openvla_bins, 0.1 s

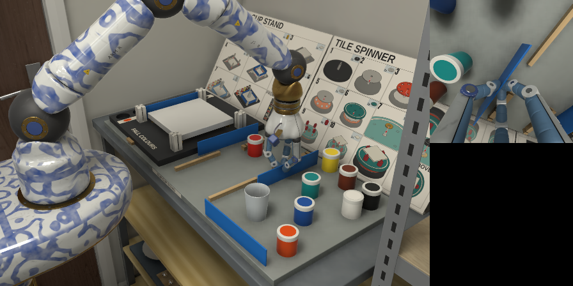R 166 54 1088, 2 87 49, -58 -39 71, 0, tips 0 -9 146, 5 4 145, -5 3 146. Base. Camera 644, -3 -87 -49

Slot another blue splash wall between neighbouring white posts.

128 125 126 128 128 128 54 128 128 128 128 128 128 128 128 128 128 128 128
